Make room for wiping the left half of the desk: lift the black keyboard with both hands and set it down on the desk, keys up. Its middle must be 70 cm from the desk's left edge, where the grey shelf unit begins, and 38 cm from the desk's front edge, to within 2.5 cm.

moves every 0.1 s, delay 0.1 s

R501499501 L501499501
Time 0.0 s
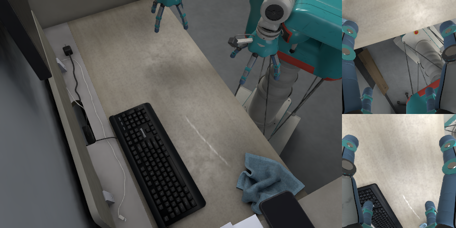C559 R500664450501600501580500440126t500427623i572500623m500572623r428500623e504623521 L563655386499600499420500560126t500573623i573500623m500427623r427500623e630615360

R499499498 L499499498500500502500
R496500494499499500500 L496499492500499504500
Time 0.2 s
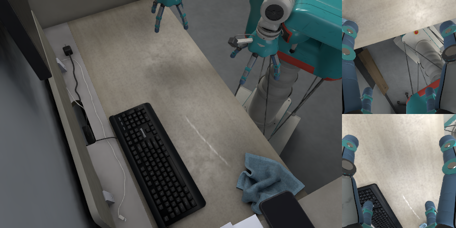C559 R499664450501600501580500440126t500427623i572500623m500572623r428500623e504623520 L563655386498600499420499560126t500573623i573500623m500427623r427500623e630615360

R492501486497497499500 L490501483499498508500
R488502479495496498500 L484503474499498513500
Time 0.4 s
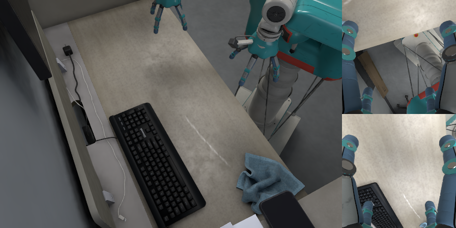C559 R497665446502600498581497442126t500427623i572500623m500572623r428500623e503623518 L560656381491600499419493559126t500573623i573500623m500427623r427500623e631615358

R485503474494495498500 L481504468499498517500
R484503472494495499500 L480503465499497519500
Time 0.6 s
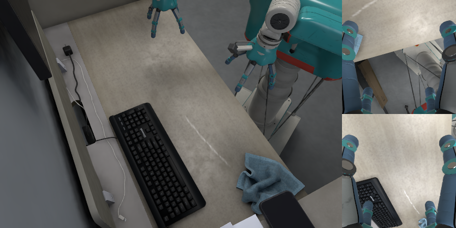C559 R493666439504600494583493445126t500427623i572500623m500572623r428500623e501624515 L555657374478597498420483557126t500573623i573500623m500427623r427500623e634617354

R484503471494495499500 L479503465499496519500
R484503472494494498500 L478504466499497519500
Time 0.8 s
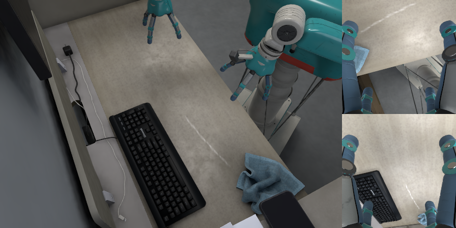C559 R491667435505599491585491448126t500427623i572500623m500572623r428500623e500625510 L551657368468595497421475556126t500573623i573500623m500427623r427500623e637620350

R483504471493494498500 L478504465499497519500
R483504471493495498500 L479504465499497519500
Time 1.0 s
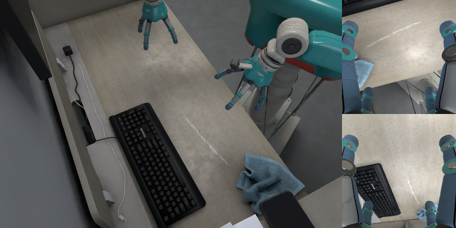C559 R487668428507599486587487452126t500427623i572500623m500572623r428500623e498626506 L546658360455589496424464554126t500573623i573500623m500427623r427500623e640623347

R483503471493495498500 L479503465499496519500
R484503471494495499500 L478504465499496519500
